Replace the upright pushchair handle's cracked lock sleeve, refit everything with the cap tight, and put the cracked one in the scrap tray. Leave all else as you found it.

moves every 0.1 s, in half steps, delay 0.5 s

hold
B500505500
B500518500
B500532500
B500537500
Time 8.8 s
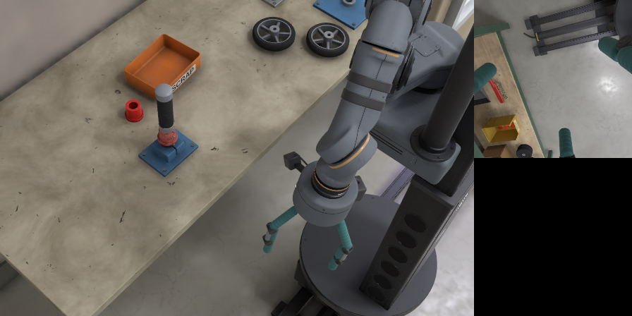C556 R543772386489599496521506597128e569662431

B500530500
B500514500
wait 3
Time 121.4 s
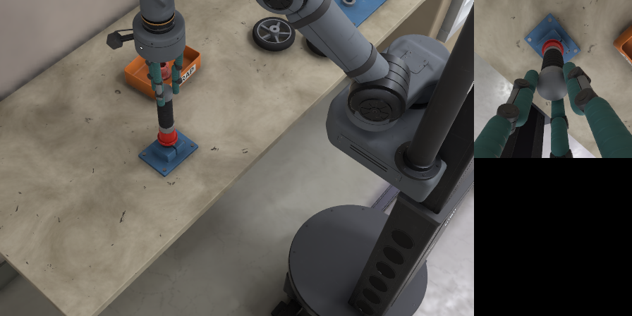C556 R474764472500600500428500570036e527676456

R500502503500532500500
R500502503500528500500
R500502503500518500500
hold
hold
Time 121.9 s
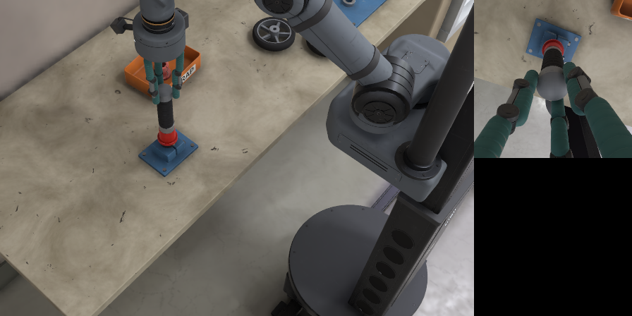C556 R474764472500600500467500594036e528678456

R500500503500504500534
hold
hold
hold
hold
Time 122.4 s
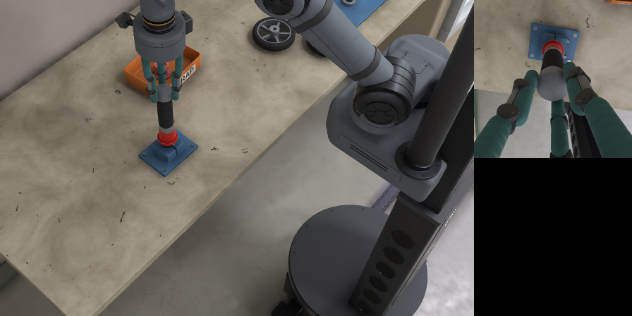C556 R474765472500600500480500598036e528678456

hold
hold
hold
R500498500
R500484500
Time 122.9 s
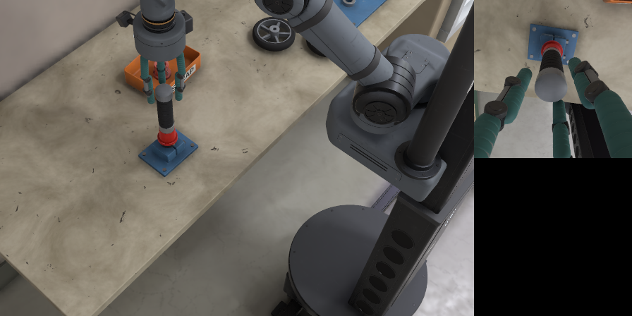C556 R474765472500600500482500598061e528678456

R500468500498500501540
R502458499493500508540
R504456499488500514540
R508462501483500520540
R511472502479500525540
R515478504477500527536
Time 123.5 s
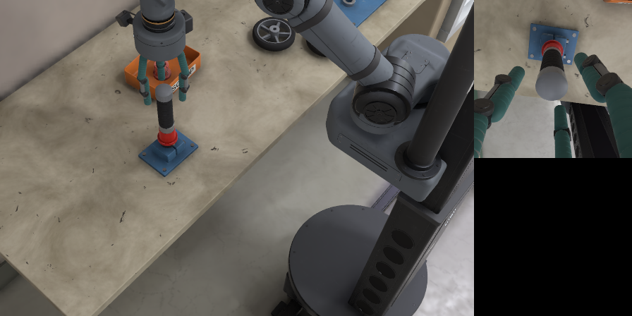C556 R473762472500600500482500598070e528676456

R518480504477500527500
R518482504477500527500
R518484504477500527500
R517484503477500527500e536480518
R518484504477502527500
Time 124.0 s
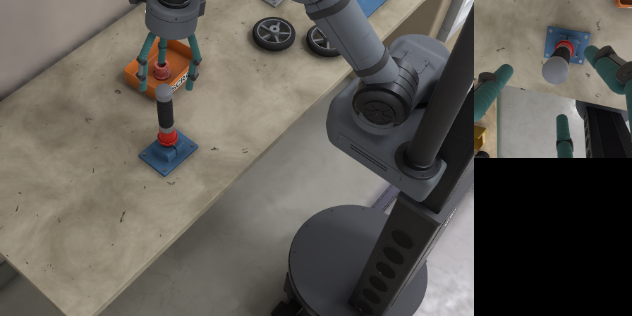C556 R475753472485598488481509598101e538670458

R518484504476500525500
R520482503478498524500
R518480504481500524500
R516480505481500521500
R514484502485500516500
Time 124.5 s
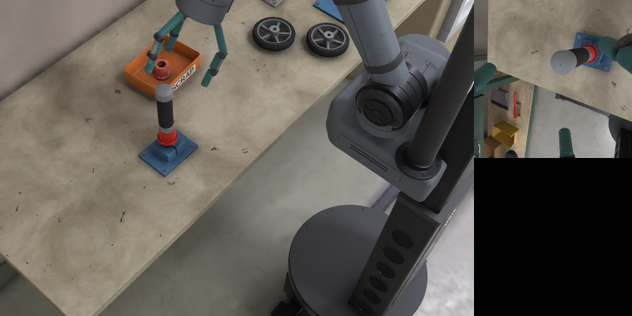C556 R480748473458584466476526594128e553664464

R510490503490500510500
R504496499
R500500500498498501500
hold
R500500500500500500500
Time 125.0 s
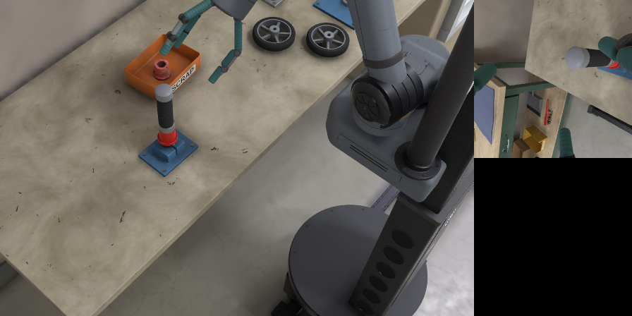C556 R484743474442567453470536588128e558664469

hold
hold
hold
hold
hold
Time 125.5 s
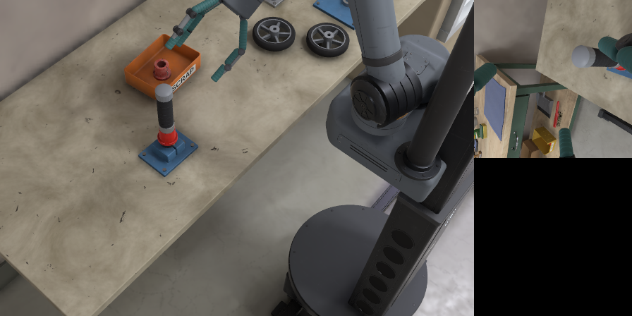C556 R485742474439561450468539586128e558665471

hold
hold
hold
hold
hold
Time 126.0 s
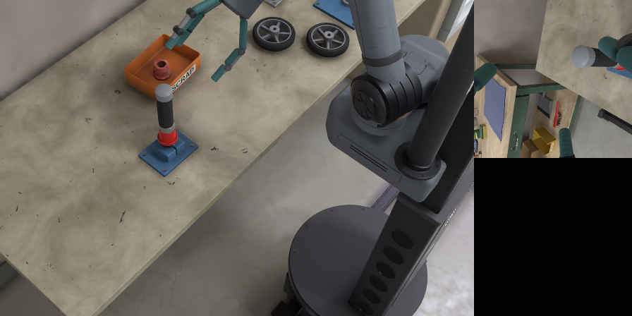C556 R486742474439561450468538587128e558665471

hold
hold
hold
hold
hold
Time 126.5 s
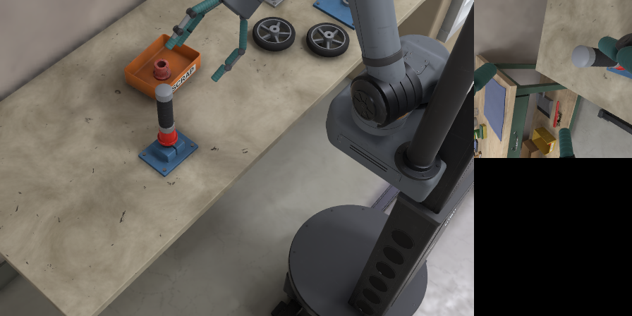C556 R486742474439561450468538587128e558665471

done
